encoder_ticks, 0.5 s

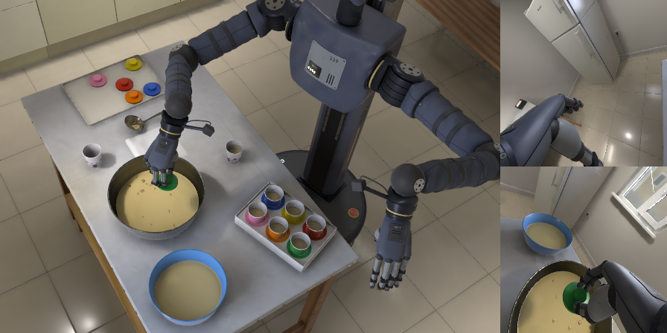R joints 61 29 -50 90 44 -80 28, 647 -130 189, 1 0 -100, 96 28 0, 22, tips 15 27 124, 24 64 126, 6 64 125, -10 42 58, -22 41 53. L joints 107 76 -89 100 -113 86 -127, 539 472 336, 0 0 -100, -85 -52 0, 96, tips 15 12 123, 21 -106 124, 4 -106 125, -13 -107 122, -28 -104 102. Torso joints 656. Base. Camera 1254 585 1522, -48 -34 -80, -66 75 8
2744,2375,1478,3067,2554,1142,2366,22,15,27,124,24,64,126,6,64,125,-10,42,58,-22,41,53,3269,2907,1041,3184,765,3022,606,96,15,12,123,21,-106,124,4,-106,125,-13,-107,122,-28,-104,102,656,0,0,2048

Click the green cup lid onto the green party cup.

2743,2262,1424,3132,2509,1088,2439,7,16,35,123,23,58,125,6,63,125,-11,42,58,-22,41,52,3268,2908,1040,3184,765,3021,607,96,15,12,123,21,-106,124,4,-106,125,-13,-107,122,-28,-104,102,656,0,0,2048
